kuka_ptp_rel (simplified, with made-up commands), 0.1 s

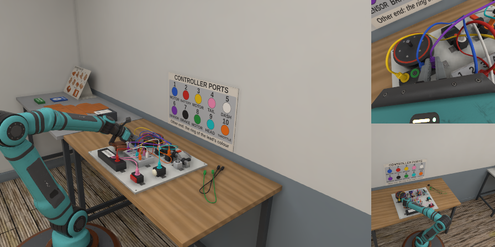R joints -15 -26 137 -65 37 -97, 532 4 74, 78 -35 -53, -41 -91 0, 12. Base. Camera -463 -1189 725, 72 61 -33, 66 -75 3

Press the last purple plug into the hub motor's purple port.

GRIP(0.0)
